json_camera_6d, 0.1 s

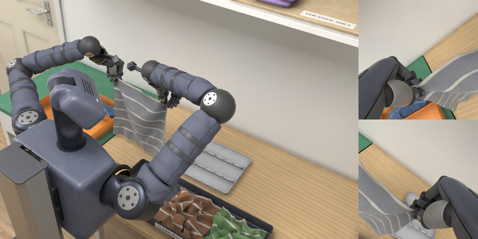R -51 -59 1470, -5 78 62, 55 -50 67, 0, tips 15 45 123, 22 53 126, 2 47 124, -12 47 121, -28 49 109. L -250 -150 1569, -4 78 63, -56 50 -66, 0, tips 16 -48 124, 22 -56 127, 4 -48 124, -12 -47 122, -28 -49 109. Camera 1183, 5 -78 -62
{"right": {"position": [-0.051, -0.059, 1.470], "rotation": [-0.832, -0.377, 0.407, 0.553, -0.497, 0.669], "gripper": 0.000, "thumb": [0.015, 0.045, 0.123], "index": [0.022, 0.053, 0.126], "middle": [0.002, 0.047, 0.124], "ring": [-0.012, 0.047, 0.121], "little": [-0.028, 0.049, 0.109]}, "left": {"position": [-0.250, -0.150, 1.569], "rotation": [0.829, 0.377, -0.412, -0.557, 0.500, -0.663], "gripper": 0.000, "thumb": [0.016, -0.048, 0.124], "index": [0.022, -0.056, 0.127], "middle": [0.004, -0.048, 0.124], "ring": [-0.012, -0.047, 0.122], "little": [-0.028, -0.049, 0.109]}}

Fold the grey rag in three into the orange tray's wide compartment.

{"right": {"position": [-0.051, -0.059, 1.470], "rotation": [-0.831, -0.377, 0.408, 0.553, -0.496, 0.669], "gripper": 0.000, "thumb": [0.019, 0.074, 0.108], "index": [0.019, 0.031, 0.116], "middle": [0.005, 0.041, 0.120], "ring": [-0.012, 0.047, 0.121], "little": [-0.028, 0.049, 0.109]}, "left": {"position": [-0.249, -0.150, 1.569], "rotation": [0.830, 0.377, -0.412, -0.556, 0.501, -0.663], "gripper": 0.000, "thumb": [0.019, -0.076, 0.108], "index": [0.019, -0.031, 0.116], "middle": [0.005, -0.041, 0.120], "ring": [-0.012, -0.047, 0.122], "little": [-0.028, -0.049, 0.109]}}
